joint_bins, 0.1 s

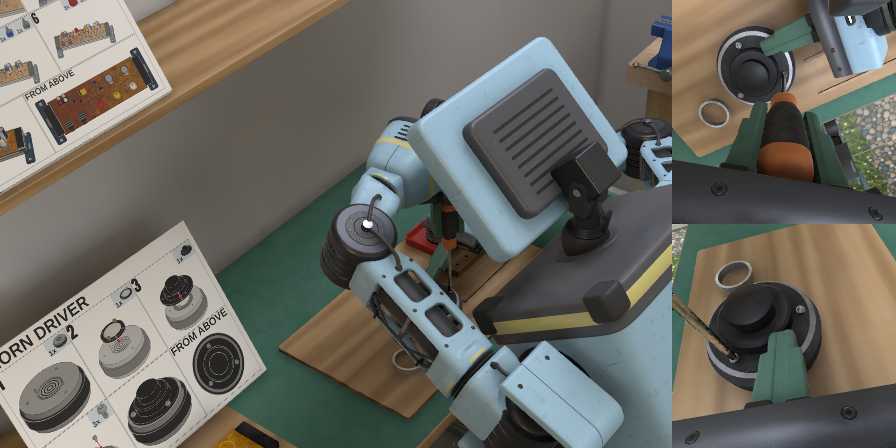R joints 106 54 -80 110 121 -46 -53, 488 -89 68, -1 84 -54, 100 1 1, 0. L joints 147 -1 -90 82 -67 93 45, 444 -84 200, 1 0 -100, -63 -78 0, 29. Torso joints 312. Base. Camera -456 1145 1360, 55 -58 -60, -76 -64 -7

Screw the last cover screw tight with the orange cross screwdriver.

129 128 128 128 128 128 128 0 127 128 129 127 128 129 89 0 127 128 128 128
